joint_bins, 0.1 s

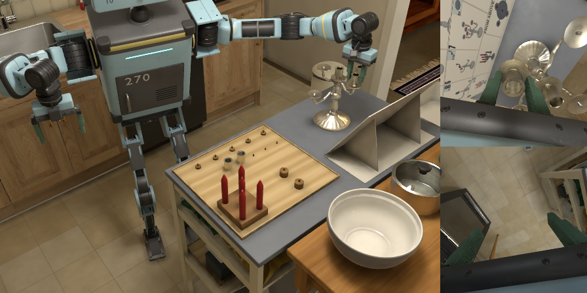R joints 138 72 -98 121 -73 101 -130, 378 -346 290, 0 0 -100, 0 100 0, 110. L joints 95 76 -50 60 74 -109 94, 417 697 246, 0 0 -100, -91 -41 0, 39. Torso joints 454. Base. Camera 1551 -259 1077, -73 26 -63, 37 93 -4

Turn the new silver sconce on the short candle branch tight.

128 128 128 128 128 128 128 255 126 127 132 128 126 127 170 90 128 128 128 128
